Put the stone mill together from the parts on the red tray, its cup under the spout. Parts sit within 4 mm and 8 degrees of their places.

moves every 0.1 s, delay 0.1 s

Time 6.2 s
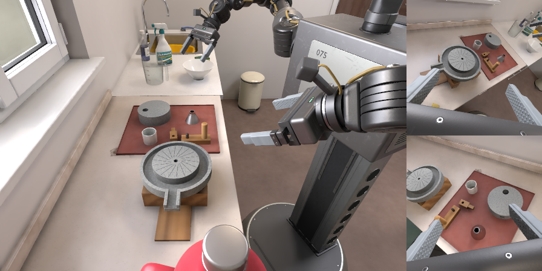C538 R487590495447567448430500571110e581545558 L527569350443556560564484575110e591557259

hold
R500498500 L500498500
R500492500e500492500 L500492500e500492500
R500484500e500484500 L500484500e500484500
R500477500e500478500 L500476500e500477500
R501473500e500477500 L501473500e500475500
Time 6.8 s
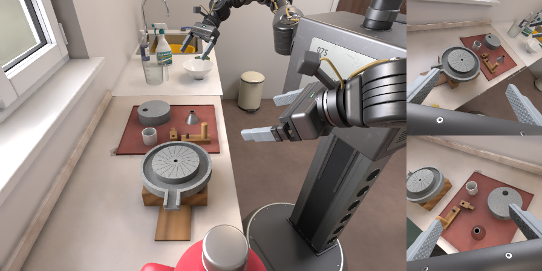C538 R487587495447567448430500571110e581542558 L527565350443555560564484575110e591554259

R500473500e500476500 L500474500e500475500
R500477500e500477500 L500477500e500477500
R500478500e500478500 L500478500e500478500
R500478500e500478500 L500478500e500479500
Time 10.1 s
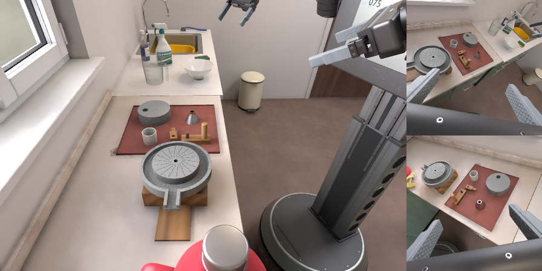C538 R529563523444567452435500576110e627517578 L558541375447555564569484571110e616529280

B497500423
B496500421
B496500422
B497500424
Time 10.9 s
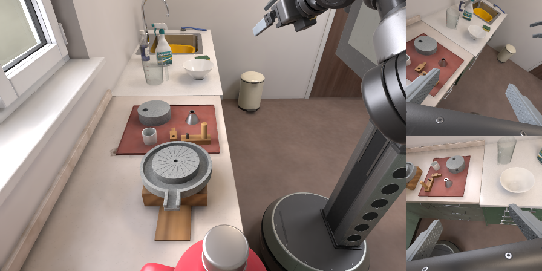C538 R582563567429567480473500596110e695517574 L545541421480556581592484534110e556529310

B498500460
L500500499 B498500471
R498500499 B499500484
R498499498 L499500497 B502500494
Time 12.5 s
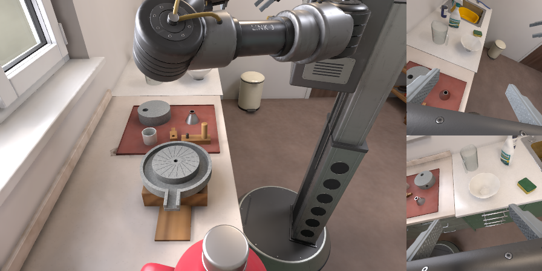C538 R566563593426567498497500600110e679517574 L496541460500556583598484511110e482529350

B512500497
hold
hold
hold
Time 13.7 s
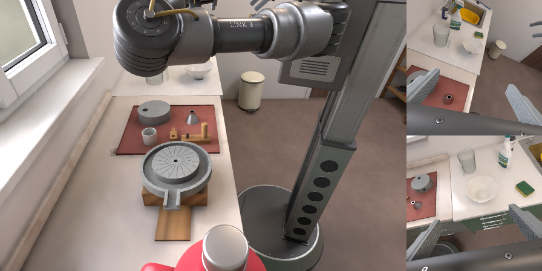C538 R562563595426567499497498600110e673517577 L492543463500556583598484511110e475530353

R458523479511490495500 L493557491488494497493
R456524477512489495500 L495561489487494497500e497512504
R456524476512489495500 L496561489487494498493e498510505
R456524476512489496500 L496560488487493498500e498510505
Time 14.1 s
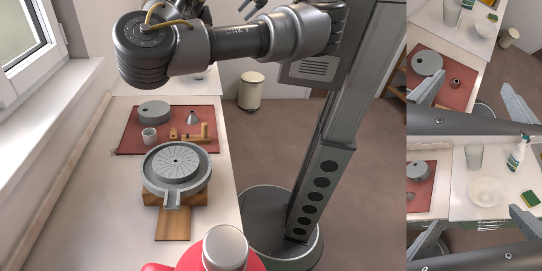C538 R546572587431572500484485597110e655520592 L489565459497569573596482521093e474536355

R456525476511489496500e421539536 L496560488487493498494e497511509
R455525476511489495500 L495561489487493498500e496512512
R455525476511489495500 L494561489488492499493e496511514
R455523476511488495500 L494559488488492499500e496513514
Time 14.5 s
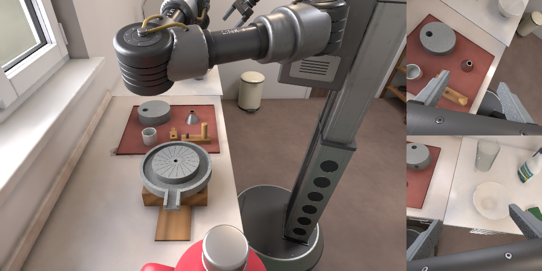C538 R528582577435576501467472590110e625534607 L488589455493581559593484533080e473541358

R456525475511488494500e418523501 L496560487488492499493e496520517
R456524476511488494500e424508495 L496559487488492499500e497519520
R456524476511488495500e430498491 L495560488488492500491e497519520
R456524476510487495500e436495487 L494559488488492501500e499524522
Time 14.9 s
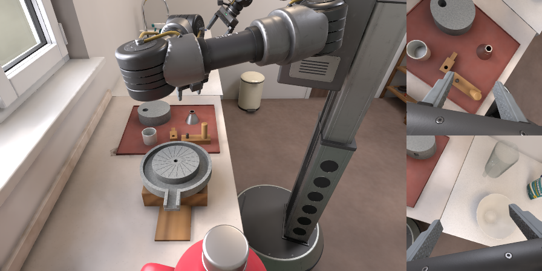C538 R510592567441581502451462578110e592544608 L486613450489589544589489545066e471548364

R456524476510487495500e439491483 L496557488488492501500
R457524477509488494500e442488481 L497546490490493501500
R457524477509488494500e444494477 L498534493493495501500
R457523477509487495500 L499518496496497500500
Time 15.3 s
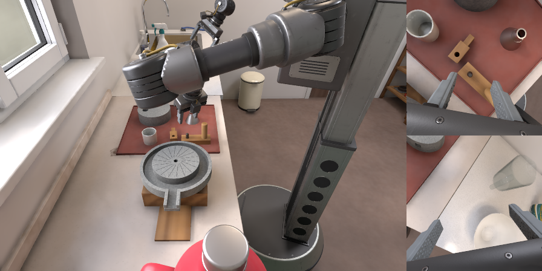C538 R492602558447585503435457562110e567541602 L484636446484595527583498555057e471558372

R457524476509487495500
R456525476508487495500 L500500500
R456525476507487495500
R457524477507487495500
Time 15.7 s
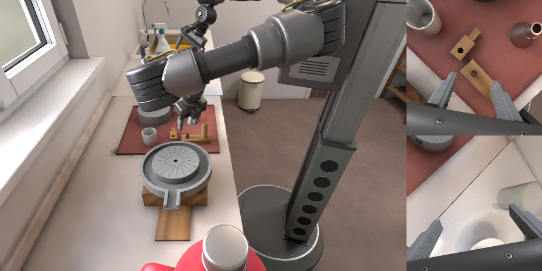C538 R474612548453588505422456543110e546543590 L483640445483596524582500558057e472561374

R459522478507487495500
R466519481506489496500
R475514486504492497500
R487508493502496498500
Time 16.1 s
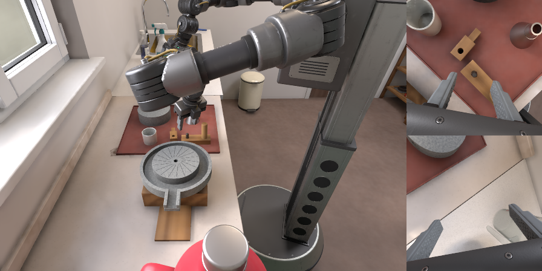C538 R458621539459591506412458524110e531546575 L483640445483596524582500558057e471561374

hold
hold
hold
R500500500
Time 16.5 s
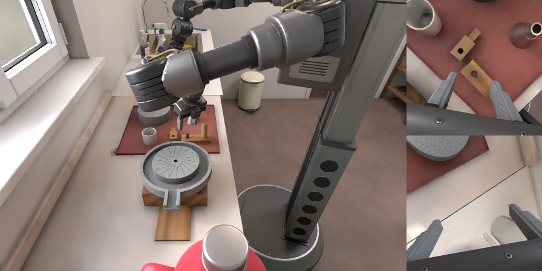C538 R454623537460591507411460520110e528547571 L483640445483596524582500558057e471561374

L500505500500500500491
L499515502
L499521504501499501484
L499521505
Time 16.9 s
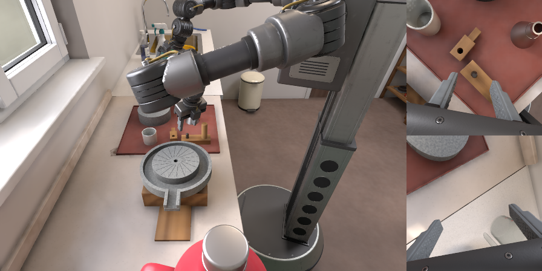C538 R454623537460591507411459520110e528547571 L483643445483596524582500558048e472562374

L499518504501500500494
L499515502
L499514502500500500500
L499512502
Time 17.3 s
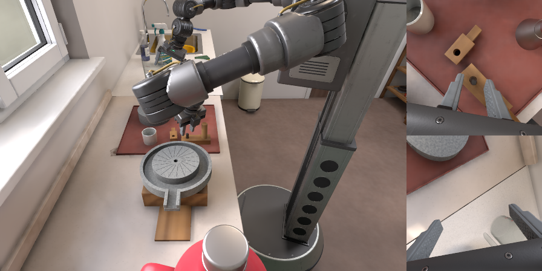C538 R454623537460591506411459520110e528547571 L483651447483595524582500558035e474569374

L500509501
L500504500
L500501500
hold
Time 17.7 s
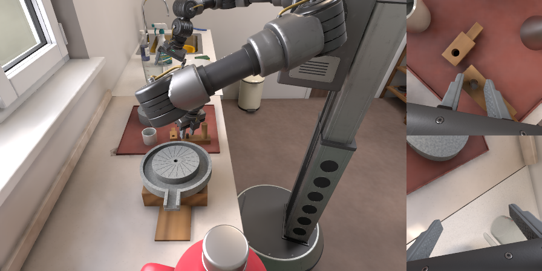C538 R454623538460591506411459520110e528547571 L482654447483596524581500558035e475571374

L500500500500500500466
hold
hold
hold
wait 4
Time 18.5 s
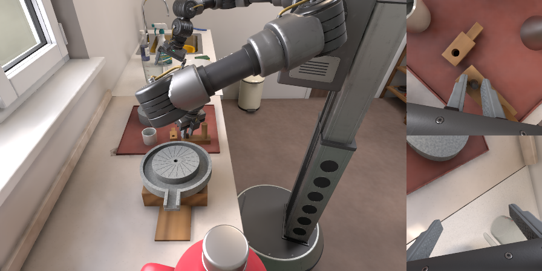C538 R454623537460591506411459520110e528547571 L482654447483595524581500558016e475571374

hold
hold
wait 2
L500487500
L500474500
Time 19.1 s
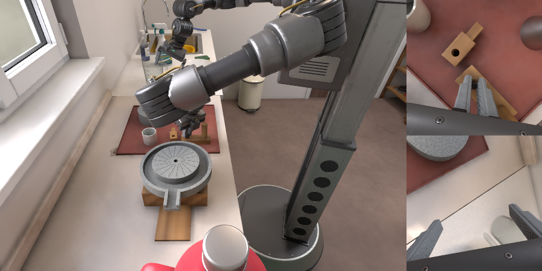C538 R454623537460591506411459520110e528547571 L482654447483595524581500558011e475571374

L500465497
L500463490500499500500e492470497
L498462478499496500500e490458487
L496462466499494499500e495456475
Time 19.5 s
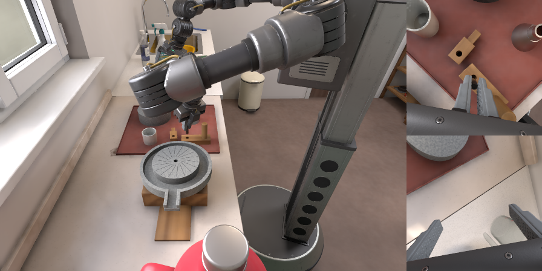C538 R454623538460591506411459520110e528547571 L482642446482595525581500558011e472563373

L496462459500493499500e501455466
L496464455500493500500e506456460
L495468452500493500500e513463453
L495474450499493499500e520474448
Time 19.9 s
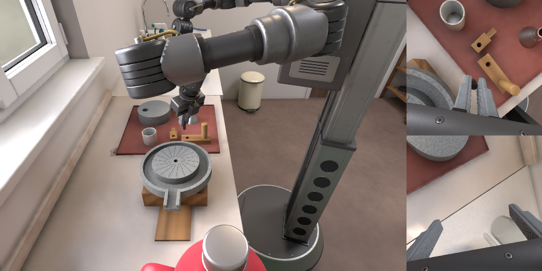C538 R454623537460591506411460520110e528547571 L481627431480595523576500565011e472545361

L495483447499492499500e527486442
L494493445500492500500e536495440
L494505444500493500500e542504441
L495510446500493500500e544505446
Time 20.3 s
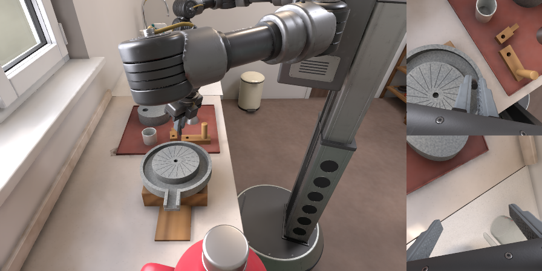C538 R454623538460591506411459520110e528547571 L478620410478595520569500573011e482538339

L496510456500494500500e539507459
L497508469500496500500
L498504483
hold
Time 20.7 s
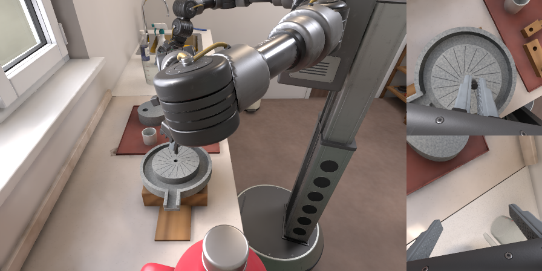C538 R454623537460591507411459520110e528547571 L477623392477596519563499578011e498540321

hold
hold
hold
L500505501
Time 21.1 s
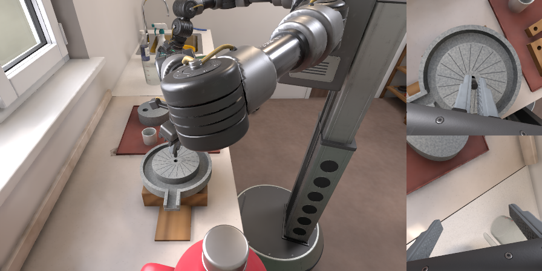C538 R454623538460591506411459520110e528547571 L476624391477596519562500578011e499540320

L500511501
L500514501
L500513500
L500512500
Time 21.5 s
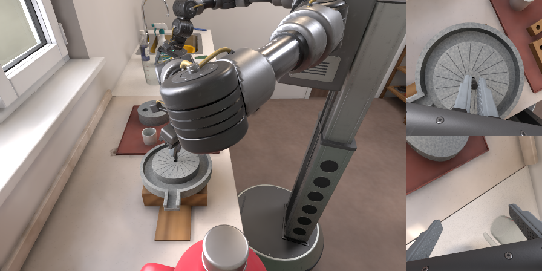C538 R454623537460591506411459520110e528547571 L476627391477596519562500578011e499542320

L500512500
L500511500
L500510500
hold
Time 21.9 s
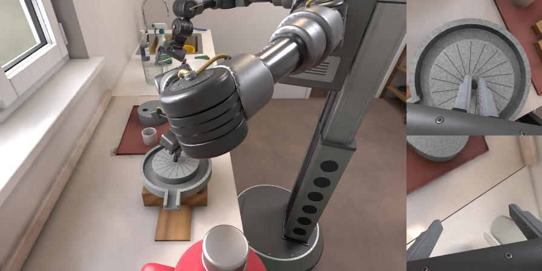C538 R454623537460591507411459520110e528547571 L476632391477596519562500578011e499544320

hold
L500501500
hold
hold
L500501500499500500521
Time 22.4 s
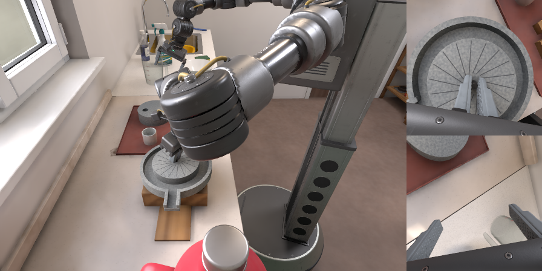C538 R454623537460591506411459520110e528547571 L476634391477596519562500578011e499545320

hold
L500501500500500500500
hold
hold
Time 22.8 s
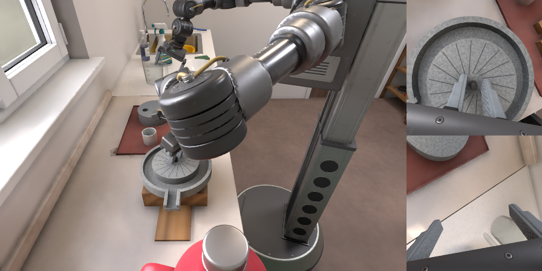C538 R454623538460591506411459520110e528547571 L476634391477596518562500578031e499545321

hold
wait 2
R497506492495499499500 L500485500500500500506
R495513483491497498500 L499471502500501500516
R493520475486496497500 L494469514500505500500
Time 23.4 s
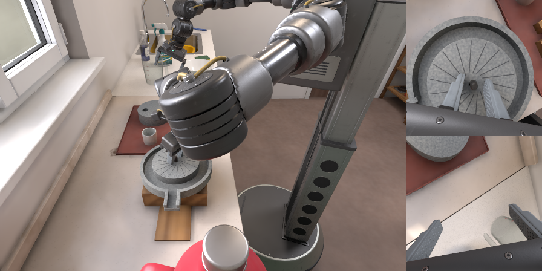C538 R454623537460592504411460521110e528547571 L476632391477596518562500578032e499545320

R492523471484496496500 L488478527501510500522
R490525469482495496500 L482493540501516501500e473498527
R489525468481495496500 L478506547502519501508e471505533
R490525468481495496500 L476514551502521502500e470509537
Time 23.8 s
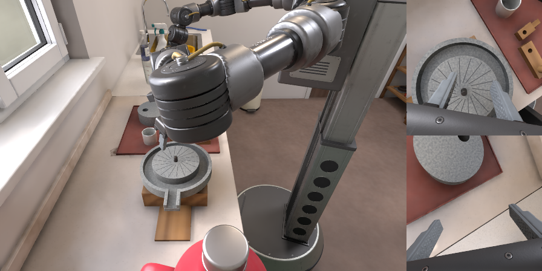C538 R451632525466592483407470523110e526554567 L472623400479595522572500570056e493541326

R491523469483496496500 L477514551503521502509
R493518474486497497500 L477513551503521503500
R495512481489497498500 L477513551503520503508
R497506490 L477513551504520504500
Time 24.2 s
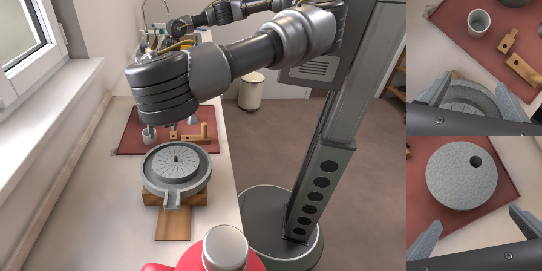C538 R447641513473587460405481523110e523562557 L463629420484594531589500546073e481545341

L476513551504520505508
L477513551504520505500
L477513551505520505509
L477513551505520506500
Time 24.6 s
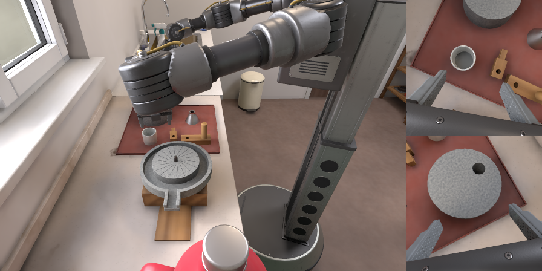C538 R446643511474585455404482522110e522563554 L453634441489592538598503520089e474551357

L476514551505519506512e490510545
L476513551505519507500e491509549
L477512548505518507500e494508547
L481510540505515506500e497507540
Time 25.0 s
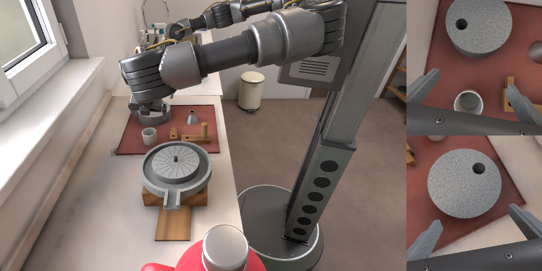C538 R446643511474585455404482522110e522564554 L444640461494588547599510493110e470555376

L486507530504511505500
L492503516502506503500
L497502505
hold
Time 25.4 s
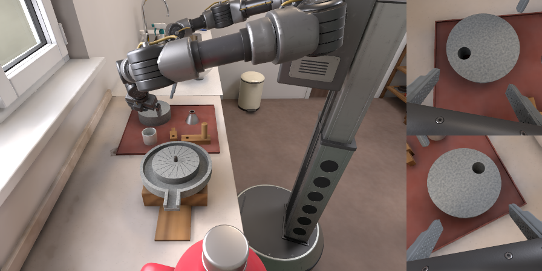C538 R446643511474585455404482522110e522564555 L438643474497586552596517477110e469557389

hold
hold
R500511498499500500500 L501510502501500500500
R500521495 L501520503
